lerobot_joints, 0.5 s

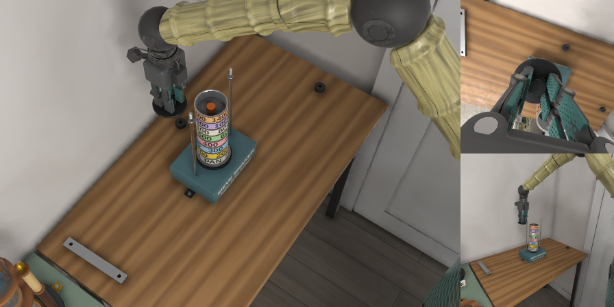R joints 141 5 -6 85 0 -55 10, 838 -322 327, 1 0 -100, -29 -96 0, 25. Torso joints 609. Camera 444 425 1458, 16 -49 -86, -95 -32 0
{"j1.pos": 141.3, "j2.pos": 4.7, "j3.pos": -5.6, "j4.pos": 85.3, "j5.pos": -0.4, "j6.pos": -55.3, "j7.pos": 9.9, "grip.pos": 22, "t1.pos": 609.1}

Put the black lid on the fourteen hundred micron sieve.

{"j1.pos": 149.2, "j2.pos": 6.7, "j3.pos": -8.5, "j4.pos": 96.9, "j5.pos": -2.2, "j6.pos": -51.6, "j7.pos": 7.6, "grip.pos": 10, "t1.pos": 609.1}
